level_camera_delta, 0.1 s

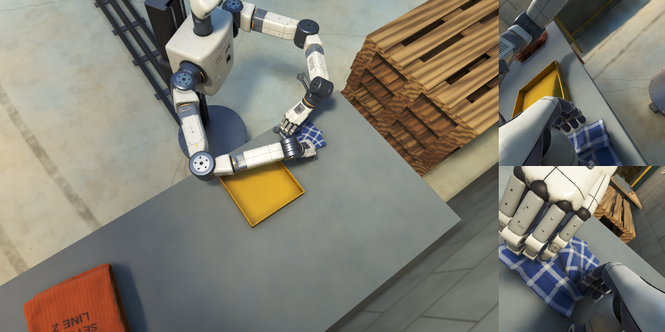R 241 1177 573, -1 100 -1, 82 1 57, 50, tips 15 14 124, 21 80 125, 4 79 126, -12 80 122, -28 82 110. L 203 1145 709, 1 100 1, 82 -1 57, 57, tips 15 -11 124, 21 -83 126, 4 -82 125, -13 -83 121, -28 -85 109. Base. Camera 2006, 2 91 40, 100 -2 0

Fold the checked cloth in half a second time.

R503500503500500500490t500504500i500496500m500494500r500496500l500498500 L500500500500500500499t500500500i500500500m500500500r500500500l500500500 B500500500
